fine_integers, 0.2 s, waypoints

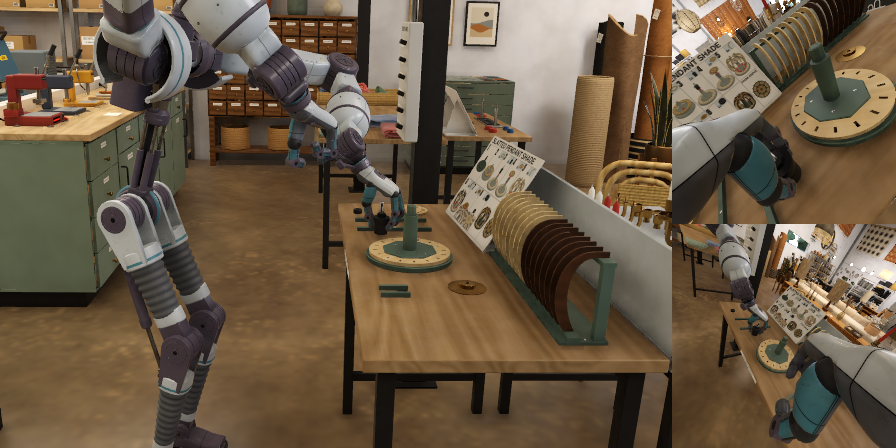R 522 -363 1124, -8 10 -99, 61 79 3, 23, tips 24 28 133, 25 88 135, 9 54 92. L 622 104 865, 0 0 -100, -100 1 0, 31, tips 21 -30 153, 34 -82 155, 9 -81 154. Base. Camera 880 -1812 1437, -19 94 -29, 98 21 2
52227,-36282,112383,-9708,-28724,-1063,2291,2427,2807,13316,2486,8838,13545,875,5438,9246,62225,10414,86536,22085,-22299,-1,3099,2109,-2987,15343,3444,-8157,15515,899,-8094,15413,0,0,0

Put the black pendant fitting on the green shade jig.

52210,-36290,112373,-9709,-28725,-1062,2327,2431,2801,13318,2456,8868,13548,803,5396,9236,62890,9416,89436,22091,-22297,-37,1601,2309,-4687,14943,3244,-7157,15215,899,-7394,15113,1,-17,0
